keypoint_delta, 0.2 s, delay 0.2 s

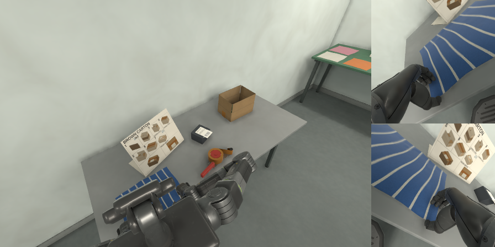R -104 1060 507, -1 100 2, -55 -2 84, 45, tips 15 17 125, 21 76 126, 4 77 125, -12 77 122, -28 79 110. L -371 1061 319, -1 100 1, 55 1 -83, 44, tips 14 -17 124, 21 -77 125, 4 -76 125, -13 -77 121, -28 -79 109. Base. Camera 1876, -5 67 74, 100 8 0

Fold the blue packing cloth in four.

R500502499497500504502500497t501502500i500500500m500500500r500498500l500498500 L501502500502501497497501504t501499500i500500500m500499500r500502500l500502500 B500500500
